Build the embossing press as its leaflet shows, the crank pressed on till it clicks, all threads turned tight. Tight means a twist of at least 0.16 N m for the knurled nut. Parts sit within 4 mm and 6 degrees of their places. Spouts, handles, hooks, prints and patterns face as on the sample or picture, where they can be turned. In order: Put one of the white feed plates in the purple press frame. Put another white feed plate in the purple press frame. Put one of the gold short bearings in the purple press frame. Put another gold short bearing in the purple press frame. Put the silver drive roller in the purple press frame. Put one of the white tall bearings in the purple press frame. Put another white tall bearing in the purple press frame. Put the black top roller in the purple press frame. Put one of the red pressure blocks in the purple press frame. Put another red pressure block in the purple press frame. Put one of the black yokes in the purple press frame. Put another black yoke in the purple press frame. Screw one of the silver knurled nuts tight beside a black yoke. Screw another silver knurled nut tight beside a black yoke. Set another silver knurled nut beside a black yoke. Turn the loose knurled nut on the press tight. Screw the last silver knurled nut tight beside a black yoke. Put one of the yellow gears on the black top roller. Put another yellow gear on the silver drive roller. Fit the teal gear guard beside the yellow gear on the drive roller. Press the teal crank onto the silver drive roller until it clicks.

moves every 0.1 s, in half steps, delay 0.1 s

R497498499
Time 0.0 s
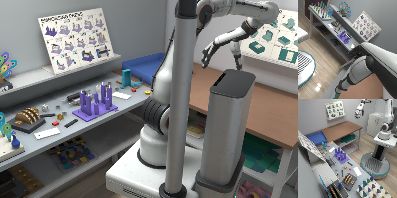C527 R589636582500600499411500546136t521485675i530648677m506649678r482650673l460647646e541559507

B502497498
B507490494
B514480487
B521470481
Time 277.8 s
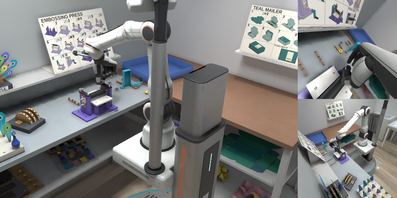C527 R442695664500600500529500596016t523538656i525589656m509562605r486557593l470556584e512593571

R505498467t501504499
R530500493t499500500r500500501l500500501
R539502489t499498500i500498499
R532500479i500497498
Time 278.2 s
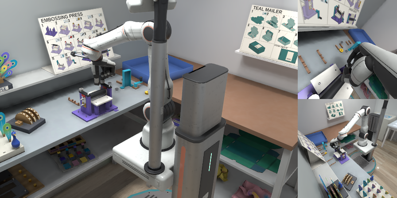C527 R442695660500600501529499596009t526546654i525592658m509562605r486557593l470556584e515593569

R527500506
R520500539i500496498
R497500532i500499500
R474498505
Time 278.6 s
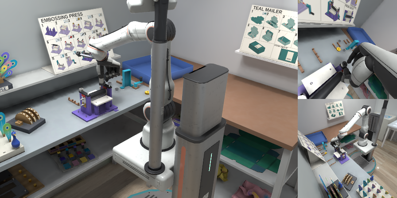C527 R448695662500600500529500596011t525543654i525589656m509562605r486557594l470556585e517592568

R465498509t502503500
R468500521t503504499
R474500496t503506499
R483500462t502508498
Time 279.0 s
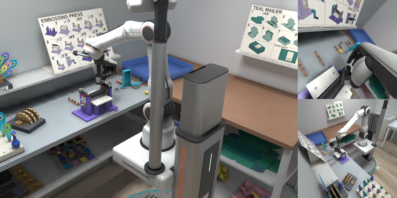C527 R442695664500600500529500596016t524539656i525589656m509562605r486557594l470556585e512593571

R508496468
R530498493t499499500
R537502490
R532498479
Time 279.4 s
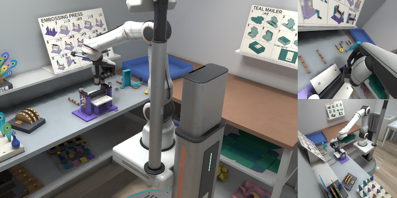C527 R442695660500600501529499596010t525546654i525592657m509562605r486557594l470556585e515593569

R528498505i500497499
R520500539i501496499
R497500532
R474500505i500500501
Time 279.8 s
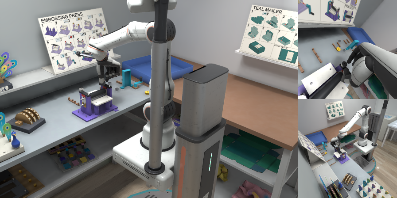C527 R448695662500600500529500596011t524544655i525589656m509562605r486557594l470556585e517592568

R465498509t503503500i499501500
R468500521t504504499
R474498496
R485500461t503508498
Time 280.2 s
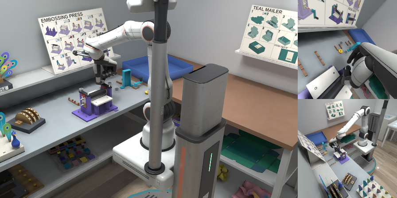C527 R441695664500600500529500596016t524539656i525590656m509562605r486557594l470556585e512593571

R507498466t501503499
R530498493t499500500
R537500490t498498500
R532498479i501497499
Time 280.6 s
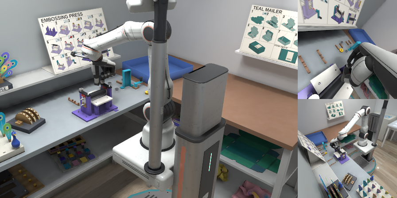C527 R442695660500600501529499596010t526545654i524592657m509562605r486557594l470556585e515593569

R527500506i501496499
R520500539i501495499
R497500532i500498500
R474498505t501501500i500501500
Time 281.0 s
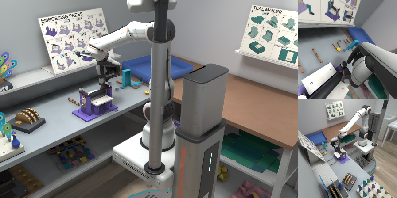C527 R447695662500600500529500596011t524543654i525589656m509562605r486557594l470556585e517592568

R465498509
R470500520t504504500
R476500495t504506499
R483500462t502508498
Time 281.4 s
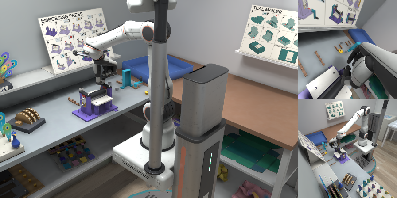C527 R442695664500600500529500596015t524539656i525590656m509562605r486557594l470556585e512593571

R506498469t500503499
R529498491t499499500
R540500491m500500501
R532498479i499497499
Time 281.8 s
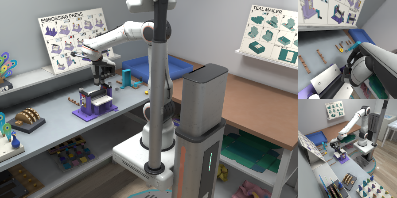C527 R442695660500600501529499596010t525545654i525592657m509562605r486557594l470556585e515593569

R528498505
R520500539i500495499
R497500532i500498500
R474500505i499500500
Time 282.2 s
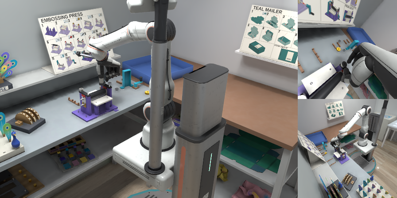C527 R448695662500600500529500596011t524543655i525589656m509562606r486557594l470556585e517592568

R466500511i500501500
R470500522t503504499
R474498496t504507498
R483500462t503509498
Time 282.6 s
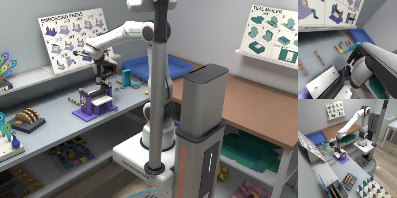C527 R442695664500600500529500596016t523538656i525590657m509562606r486557594l470556585e512593571

R503498468t501504499
R524498496t500499500
R528500509t499498500i500497499
R519498507t499500500i500499499
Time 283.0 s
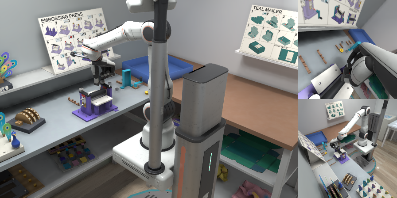C527 R441695660500600501529499596010t526546654i525592657m509562606r486557594l470556585e514593570

R507500506t499504501
Rt500503499i501497499m500500499
R502502504t501509496i502490496m500500496r500501497l501500497
Rt502516493i503484493m500499495r500500496l501500496
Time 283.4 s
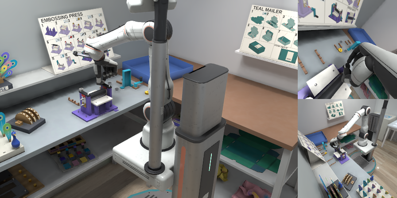C527 R443695661500600500529500596010t524545655i525590656m509562605r486557594l470556585e515593569

Rt502518492i502485493m500500495r500500496
Rm500500495r500500496l501501496
R502500504500504500500m500500496r500500496
R503500503500520500500i503486493m500500496r500501496l501501497
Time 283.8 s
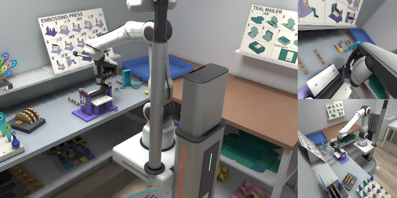C527 R443695661500600500529500596007t525546654i525586655m509562599r486557589l470556580e515593569

R502500504498540501500m500500496r499501496l500501497
R502500504498560501500m500500496r499501496l500501497
R502500504500570500500m500500496r500501496l500501497
R503500501499574498500t502518492m500501497r500501497l500501497
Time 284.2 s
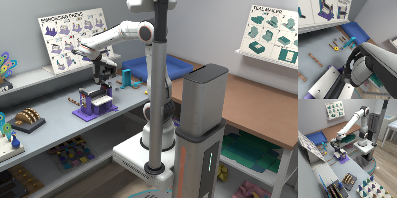C527 R443695661499600500554500584007t524546654i526586655m509562593r486558584l470558576e508593574

R503500501497574499500
R503500501497576499500m500502498r499502498
R503500501497576499500
R503500501498576501500
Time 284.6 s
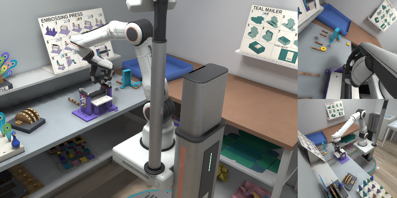C527 R443695661500600501590500543007t523546654i526586655m509563590r486559580l469559573e495598584

R502500499498574501500
R502500499498576501500
R500500500498576501500
R500500500498574501500t507517493r500502499l500500499
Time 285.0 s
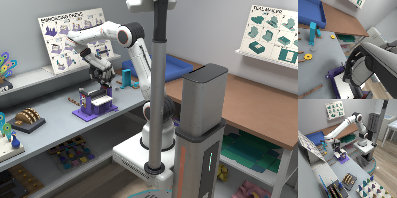C527 R443695661500600501599500489007t521547654i526586655m509564589r486560580l469559573e486604594

R500500500498576501500
R500500500498578501500
R499500498498576501500
R497500499498576501500
